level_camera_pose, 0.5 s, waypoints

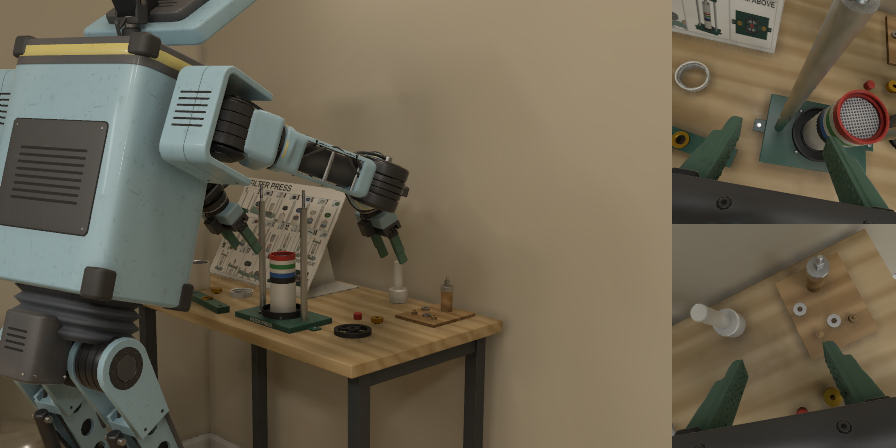R 133 426 2111, 38 90 22, 49 0 -87, 72. L -211 397 2088, 47 79 40, 66 -1 -75, 77. Base. Camera 570, 0 16 99, 100 0 0
R533606778538590522549500413072 L447599772547579540566499425077 B500500500

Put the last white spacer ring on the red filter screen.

L439612805550579536559500419077
